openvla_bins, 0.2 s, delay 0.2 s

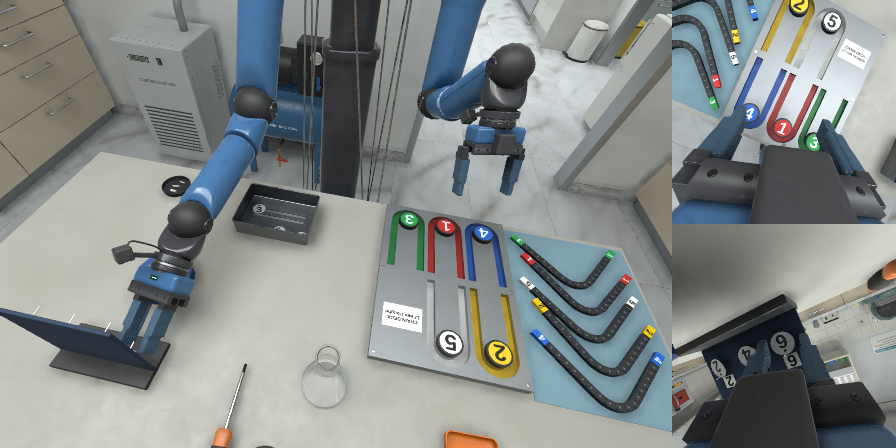R -338 200 544, -28 92 -26, 91 18 -36, 40. L 301 -73 653, -3 91 41, -100 2 -10, 94. Base. Camera 624, 6 -64 -77

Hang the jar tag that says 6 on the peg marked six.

132 115 130 128 128 128 109 128 128 128 128 128 128 255 128 128 128
